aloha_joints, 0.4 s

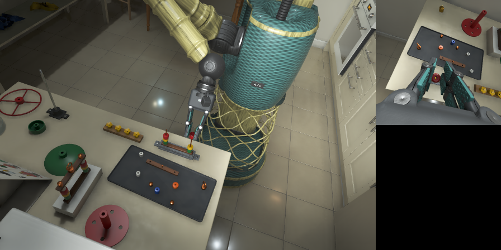R joints 150 46 39 135 78 55 86, 635 -197 152, 58 -1 -82, -2 -100 0, 20. Torso joints 451. Base. Camera 1188 -121 818, -65 -11 -75, -29 95 11
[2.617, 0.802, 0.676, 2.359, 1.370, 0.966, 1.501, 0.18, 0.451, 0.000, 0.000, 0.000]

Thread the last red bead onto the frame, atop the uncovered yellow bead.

[2.606, 0.801, 0.671, 2.367, 1.347, 0.963, 1.520, 0.00, 0.451, 0.000, 0.000, 0.000]
